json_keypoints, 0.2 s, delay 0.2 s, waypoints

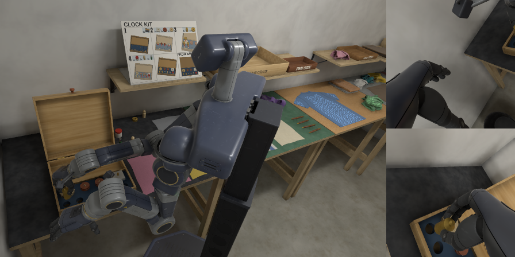R 505 227 110, 0 -1 -100, 100 -3 0, 18, tips 16 29 124, 23 62 126, 6 62 125, -10 43 56, -22 42 51. L 309 383 194, 0 0 -100, -91 -42 0, 96, tips 15 12 123, 21 -106 124, 4 -106 125, -13 -107 122, -28 -104 102. Base. Camera -90 742 996, 21 -78 -59, -92 -36 15
{"right": {"points": [505.6, 228.2, 229.5, 486.0, 227.9, 109.6, 524.1, 226.9, 109.4], "thumb": [15.5, 28.7, 124.1], "index": [23.2, 62.0, 125.5], "middle": [5.8, 61.7, 124.9], "ring": [-10.1, 43.1, 55.7], "little": [-22.0, 41.9, 50.7]}, "left": {"points": [308.5, 383.2, 314.0, 256.5, 358.2, 193.9, 361.6, 407.2, 194.2], "thumb": [15.0, 12.0, 123.1], "index": [21.1, -105.7, 124.2], "middle": [4.0, -106.2, 125.3], "ring": [-12.5, -106.9, 121.5], "little": [-28.1, -104.4, 102.2]}, "base": [0.0, 0.0, 0.000]}

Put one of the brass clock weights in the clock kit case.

{"right": {"points": [507.6, 233.3, 194.2, 495.9, 233.3, 74.2, 519.9, 232.8, 74.2], "thumb": [16.6, 47.5, 118.2], "index": [21.5, 51.5, 122.2], "middle": [5.6, 52.9, 121.2], "ring": [-10.2, 43.3, 55.6], "little": [-21.6, 41.9, 50.6]}, "left": {"points": [308.3, 382.4, 314.3, 256.1, 357.7, 194.2, 361.6, 406.0, 194.5]}, "base": [0.0, 0.0, -0.001]}
